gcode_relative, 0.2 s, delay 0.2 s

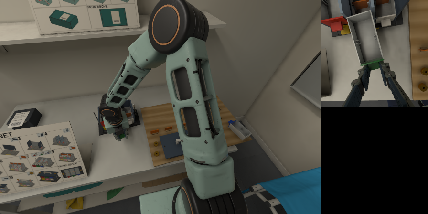R 414 236 98, 14 3 -99, 21 -98 0, 26. Base. Head -12 47. Camera -2 118 741, 66 -14 -73, -21 -98 0

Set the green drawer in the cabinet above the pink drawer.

G91 G1 X4.0 Y2.1 Z0.4 A0.1 B-0.2 C-0.6 S0.0
